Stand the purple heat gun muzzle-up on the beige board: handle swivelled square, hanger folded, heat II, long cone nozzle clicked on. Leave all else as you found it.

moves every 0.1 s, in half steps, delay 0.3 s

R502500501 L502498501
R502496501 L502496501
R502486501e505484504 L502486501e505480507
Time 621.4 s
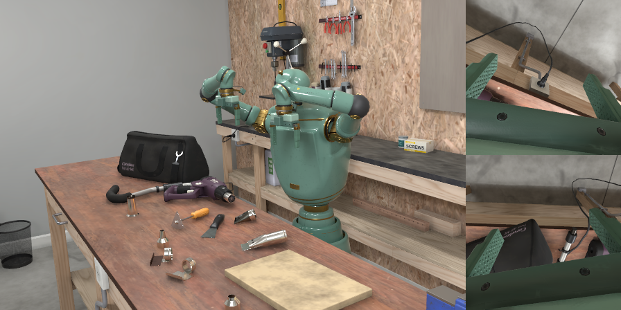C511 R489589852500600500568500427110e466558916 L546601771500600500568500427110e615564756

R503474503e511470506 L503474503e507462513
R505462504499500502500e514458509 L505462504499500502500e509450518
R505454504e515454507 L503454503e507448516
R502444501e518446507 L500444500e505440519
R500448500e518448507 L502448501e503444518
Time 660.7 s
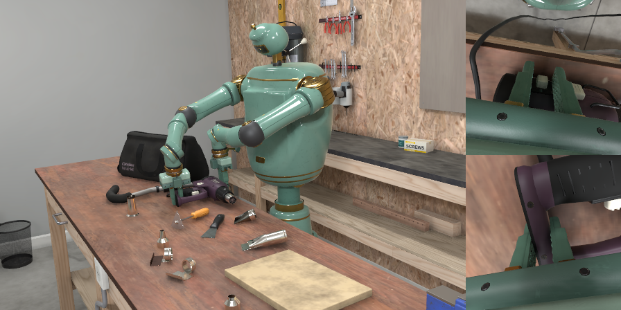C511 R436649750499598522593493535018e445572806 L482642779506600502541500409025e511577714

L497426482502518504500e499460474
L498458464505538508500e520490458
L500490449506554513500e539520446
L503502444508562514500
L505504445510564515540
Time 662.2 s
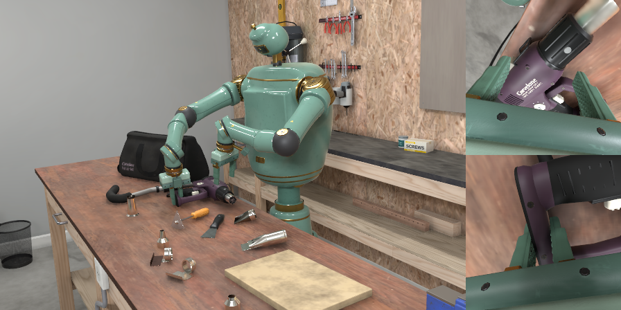C511 R436649750499598522593493535018e445572806 L483628748492597523431511429080e540582686

L495564509
L496566519499504502500
L497558521
L498540515500500500460
L498520508500500500460
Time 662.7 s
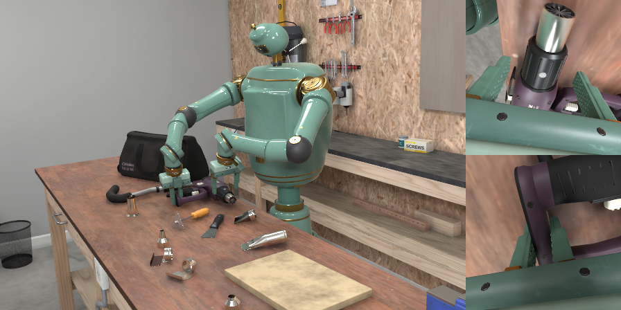C511 R436649750499598522593493535018e445572806 L484638742493595531409507459080e548589686

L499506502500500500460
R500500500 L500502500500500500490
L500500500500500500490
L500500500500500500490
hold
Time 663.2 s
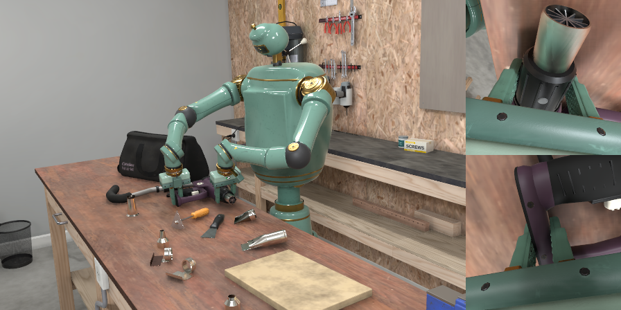C511 R436648750499598522593493535018e445572806 L483647745493595531409507460053e548594689

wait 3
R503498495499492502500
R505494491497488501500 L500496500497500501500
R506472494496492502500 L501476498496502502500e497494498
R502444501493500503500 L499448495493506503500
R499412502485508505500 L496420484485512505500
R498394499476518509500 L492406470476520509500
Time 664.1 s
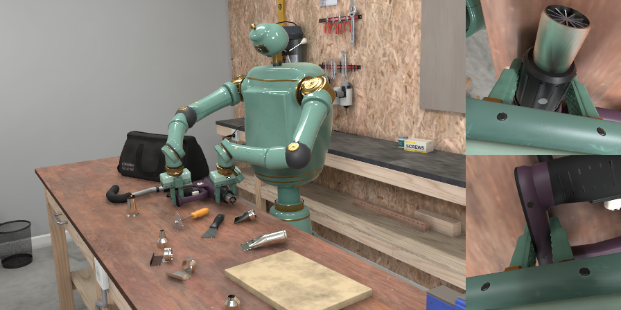C511 R436648749498598520592494539018e445572806 L483646745493595530409506459053e548594689

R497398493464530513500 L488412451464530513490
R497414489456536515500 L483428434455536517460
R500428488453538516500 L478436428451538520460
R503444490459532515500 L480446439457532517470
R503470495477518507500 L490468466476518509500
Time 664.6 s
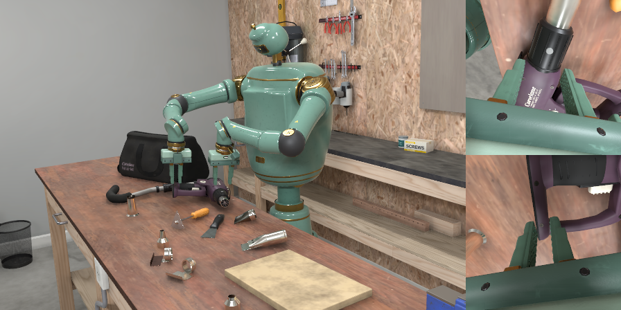C511 R436626748489599499597511523003e436560818 L481626737488599511403490477044e543582684

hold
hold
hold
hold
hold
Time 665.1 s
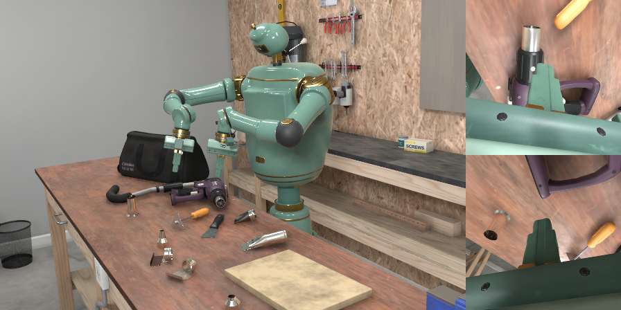C511 R436617746479595479598522501000e432556828 L478618726478597491402478498000e541573681

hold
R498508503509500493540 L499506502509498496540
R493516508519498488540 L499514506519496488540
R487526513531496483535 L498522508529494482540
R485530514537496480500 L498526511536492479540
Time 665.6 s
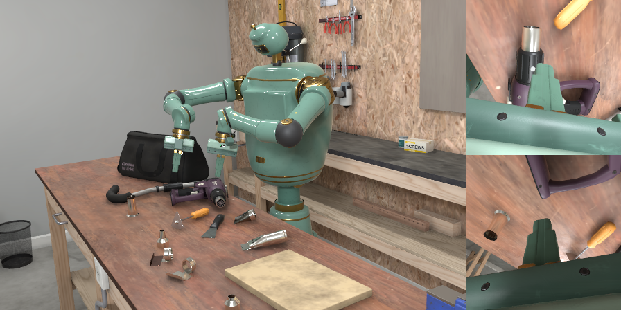C511 R436617747480596480598521502000e432556828 L478618727479597491402478498000e541572681

R486530515538496479500 L498526511538492479540
R488528516536496479500 L498522511536492479500
R489522514529498482500 L498516511528494484500
R492514509521498489500 L499512506521496489500
R497508505510498494500 L500506504510498494500
